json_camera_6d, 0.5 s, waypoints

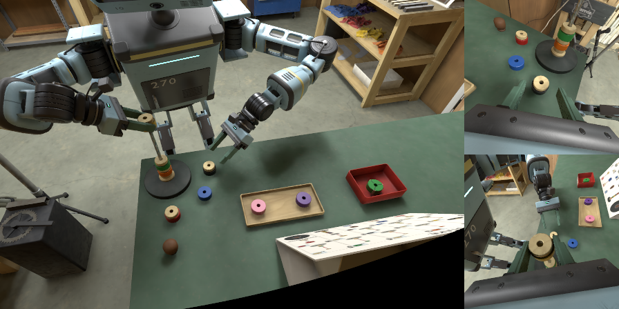R -229 -88 681, 70 9 71, 51 63 -58, 44. L -48 -3 859, -66 72 20, -51 -63 59, 62. Camera 709, -3 -66 -75
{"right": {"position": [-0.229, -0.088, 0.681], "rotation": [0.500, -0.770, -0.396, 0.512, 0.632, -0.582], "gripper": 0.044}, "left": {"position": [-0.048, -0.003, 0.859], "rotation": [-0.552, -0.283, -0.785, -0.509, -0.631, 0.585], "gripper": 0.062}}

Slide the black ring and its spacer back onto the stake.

{"right": {"position": [-0.229, -0.085, 0.684], "rotation": [0.499, -0.771, -0.396, 0.511, 0.631, -0.584], "gripper": 0.028}, "left": {"position": [-0.048, 0.000, 0.862], "rotation": [-0.553, -0.281, -0.784, -0.509, -0.631, 0.586], "gripper": 0.062}}
